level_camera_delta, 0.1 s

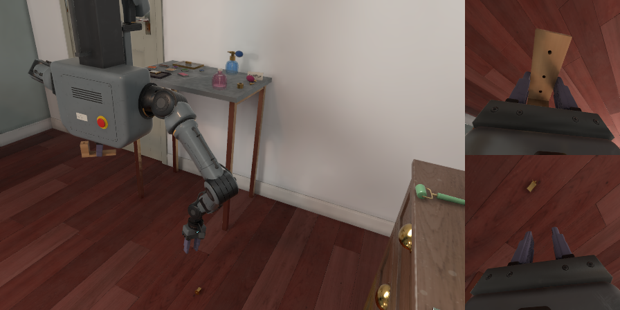R -123 1070 1117, -13 99 -11, -83 -17 -53, 38. L -672 844 1577, -13 99 -4, 27 0 -96, 47. Base. Camera 1245, 3 46 89, 100 -6 0

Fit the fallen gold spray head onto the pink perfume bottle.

R510514484494523497500 L500499500500500500492 B500500500
